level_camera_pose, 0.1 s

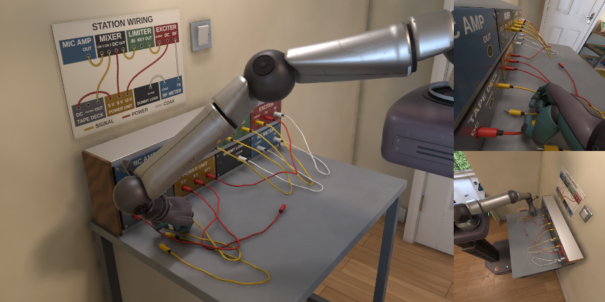R -158 575 847, -25 89 39, 84 0 54, 6, tips 18 32 106, 18 63 108, 7 43 74, -10 40 66, -22 39 59. Base. Camera 594, -1 41 91, 100 3 0
R460644462475589539584500554006t500500500i500500500m500500500r500500500l500500500 B500500500

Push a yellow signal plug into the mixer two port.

R459648463475589539584500554006l501500499
